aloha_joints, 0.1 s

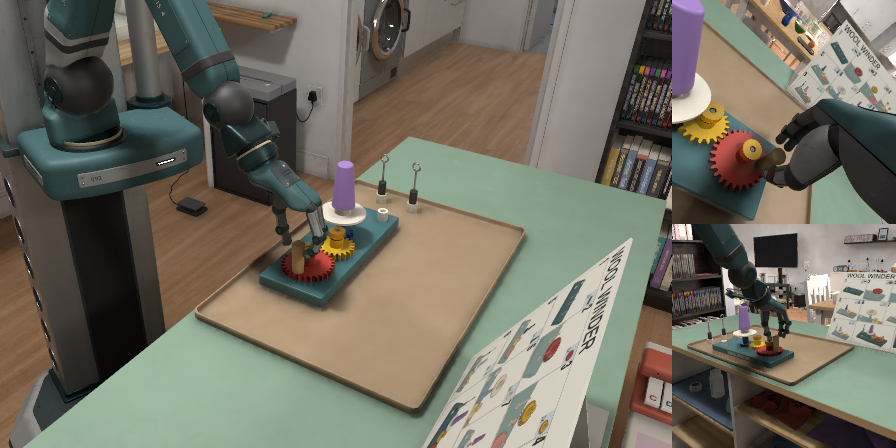R joints -18 17 130 -5 1, 498 166 97, 4 2 -100, 95 30 5, 33, tips 15 23 124, 21 71 125, 4 71 125. Torso joints 569. Camera 1184 -315 640, -67 54 -52, 61 79 4
[-0.318, 0.295, 2.264, -0.095, 0.021, 0.35, 0.015, 0.023, 0.124, 0.021, 0.071, 0.125, 0.004, 0.071, 0.125, 0.569]

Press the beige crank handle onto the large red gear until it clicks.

[-0.317, 0.276, 2.229, -0.022, 0.013, 0.35, 0.015, 0.023, 0.124, 0.021, 0.071, 0.125, 0.004, 0.071, 0.125, 0.569]
